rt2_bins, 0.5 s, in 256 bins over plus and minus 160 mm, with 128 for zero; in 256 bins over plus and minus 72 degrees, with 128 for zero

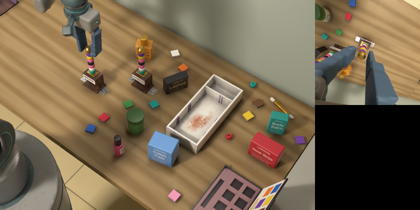R 451 130 168, 1 0 -100, -16 99 0, 31. Base. Camera -119 -652 1176, 44 39 -81, 66 -75 0

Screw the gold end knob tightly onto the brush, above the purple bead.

0 120 120 128 128 128 234 167 128 128 128
